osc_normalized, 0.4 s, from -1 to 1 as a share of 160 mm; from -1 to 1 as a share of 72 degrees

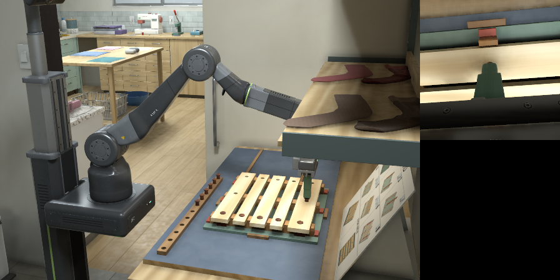R 726 -12 80, 0 0 -100, 0 -100 0, 0. Base. Camera 858 -1387 685, -29 91 -30, 96 30 -2

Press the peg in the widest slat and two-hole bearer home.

[-0.006, 0.002, -0.133, 0.000, 0.000, 0.000, 1.00, 0.000, 0.000, 0.000]
